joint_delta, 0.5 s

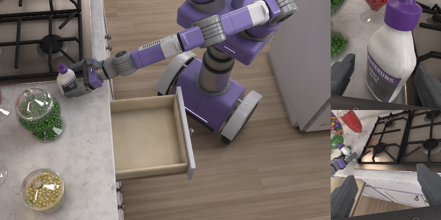R joints 74 -44 -14 132 54 64 100, 181 -419 1226, 85 -20 -48, -36 -89 -26, 94. L joints -20 83 17 41 17 5 124, 708 -255 972, 64 -65 -40, -71 -70 0, 94. Torso joints 212. Camera 1088 405 2085, -40 -26 -88, -60 80 4

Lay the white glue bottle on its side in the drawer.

R500501500500500500500500 L472554458389510553530460
